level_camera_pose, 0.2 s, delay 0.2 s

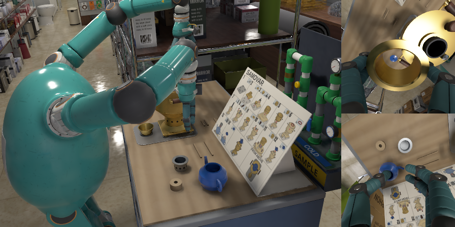R 22 514 913, 0 100 0, 13 0 99, 28, tips 0 -23 145, 12 22 146, -12 22 147. L 25 421 1303, 0 100 0, -70 0 -72, 70, tips 0 45 145, 12 -43 147, -12 -43 147. Base. Camera 727, -3 46 89, 100 7 0
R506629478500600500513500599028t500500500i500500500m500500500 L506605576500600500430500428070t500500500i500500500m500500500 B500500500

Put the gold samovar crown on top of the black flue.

Rt500499500i500501500 L495607558500600500430500428056t500487499i500513499m500513499
